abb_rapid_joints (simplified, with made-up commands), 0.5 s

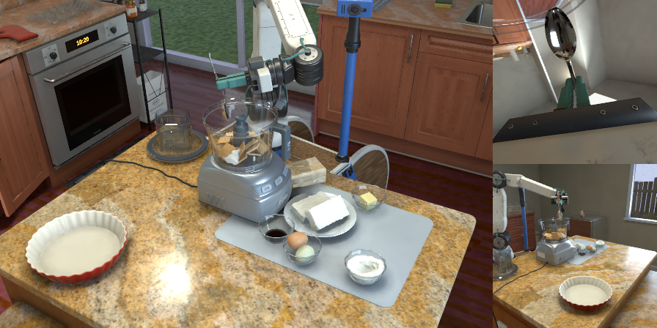R joints -53 -1 111 -80 92 112, 673 180 1309, 73 -67 -14, 68 73 3, 7. Camera 1534 1024 1858, -62 -56 -55, -65 76 -3
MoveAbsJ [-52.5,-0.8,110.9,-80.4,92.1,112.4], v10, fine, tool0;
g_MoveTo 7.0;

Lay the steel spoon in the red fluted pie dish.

MoveAbsJ [-41.1,1.8,99.9,-70.7,82.2,105.0], v200, fine, tool0;
g_MoveTo 0.0;
